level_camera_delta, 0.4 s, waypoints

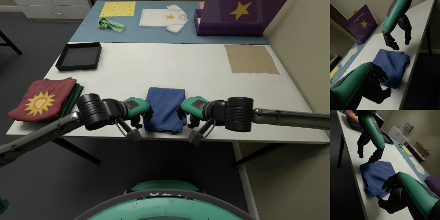R 76 443 237, -3 100 5, -59 -6 80, 26, tips 15 27 124, 21 67 125, 4 67 126, -12 68 122, -28 70 110. L -78 452 238, 2 100 2, -62 3 -79, 23, tips 15 -29 124, 21 -67 125, 4 -67 125, -13 -68 122, -28 -70 110. Base. Head 0 51. Camera 1298, 0 84 54, 100 0 0

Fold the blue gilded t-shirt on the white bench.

R485522495502500502501t500499500i500500500m500501499r500500500l500500500 L504516503506499495503t500502501i500500500m501499501r500500500l500500500 B500500500 E500500
